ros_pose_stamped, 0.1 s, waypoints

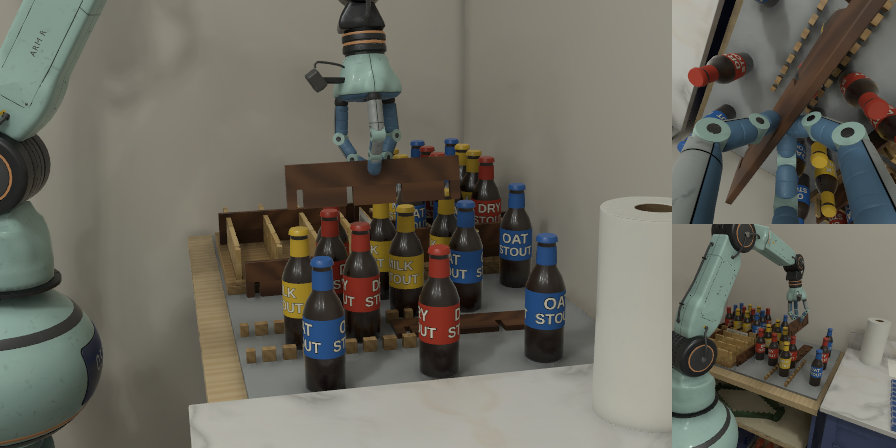R 500 -146 264, 0 -20 -98, 0 98 -20, 2, tips 0 -12 145, 5 6 143, -5 6 143. Base. Camera 225 -1387 511, 17 95 -25, 98 -18 -3
pose: {position: {x: 0.5004, y: -0.1460, z: 0.2638}, orientation: {x: -0.001, y: 0.995, z: -0.098, w: 0.002}}
gripper: {position: 0.0025}
thumb: {thumb_x: 0.0000, thumb_y: -0.0119, thumb_z: 0.1448}
index: {index_x: 0.0049, index_y: 0.0061, index_z: 0.1426}
middle: {middle_x: -0.0052, middle_y: 0.0060, middle_z: 0.1426}
base: {forward: 0.0000, left: 0.0000, turn_left: 0.000}

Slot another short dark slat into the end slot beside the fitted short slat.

pose: {position: {x: 0.4907, y: -0.0560, z: 0.2771}, orientation: {x: 0.001, y: 0.994, z: -0.105, w: -0.002}}
gripper: {position: 0.0229}
thumb: {thumb_x: 0.0000, thumb_y: 0.0131, thumb_z: 0.1288}
index: {index_x: -0.0191, index_y: -0.0108, index_z: 0.1206}
middle: {middle_x: 0.0199, middle_y: -0.0119, middle_z: 0.1195}
base: {forward: 0.0002, left: 0.0003, turn_left: 0.000}
